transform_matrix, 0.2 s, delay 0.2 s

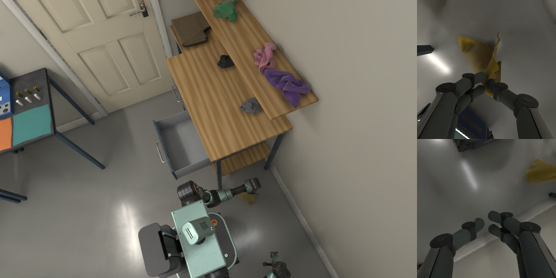R 412 -240 479, 13 23 -97, 32 91 26, 5, tips 0 -12 145, 12 11 146, -12 10 146. L 497 214 294, 0 0 -100, 75 -67 0, 0, tips 0 8 146, 12 -8 147, -12 -9 147. Base. Camera 138 -121 2148, 10 43 -90, 93 -36 -6
right matrix: -0.939 0.321 0.127 0.412 0.342 0.912 0.226 -0.240 -0.043 0.256 -0.966 0.479; gripper: 0.005; thumb: 0.000 -0.012 0.145; index: 0.012 0.011 0.146; middle: -0.012 0.010 0.146
left matrix: 0.666 0.746 -0.001 0.497 0.746 -0.666 0.001 0.214 0.000 -0.002 -1.000 0.294; gripper: 0.000; thumb: 0.000 0.008 0.146; index: 0.012 -0.008 0.147; middle: -0.012 -0.009 0.147
base: 0.000 0.000 0.000

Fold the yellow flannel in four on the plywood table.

right matrix: -0.939 0.321 0.127 0.412 0.342 0.912 0.227 -0.241 -0.043 0.256 -0.966 0.518; middle: -0.012 0.009 0.146
left matrix: 0.666 0.746 -0.002 0.497 0.746 -0.666 0.001 0.214 -0.001 -0.002 -1.000 0.333; thumb: 0.000 -0.016 0.132; index: 0.012 0.010 0.138; middle: -0.012 0.010 0.138
